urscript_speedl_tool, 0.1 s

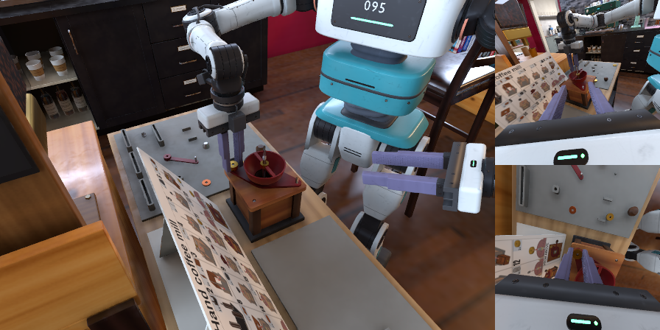R -52 526 601, -1 100 0, 85 0 53, 22. L 225 417 456, -82 29 49, 51 1 86, 54. Base. Camera 1455, -2 66 75, 100 3 0

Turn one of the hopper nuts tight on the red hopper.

speedl(in_tool([0.003, 0.004, 0.001, 0.00, 0.00, -0.03]), a=5) # right
rq_move(190) # right
speedl(in_tool([0.000, 0.000, 0.000, 0.00, 0.00, 0.00]), a=5) # left
rq_move(147) # left
set_base([0.000, 0.000, 0.00])
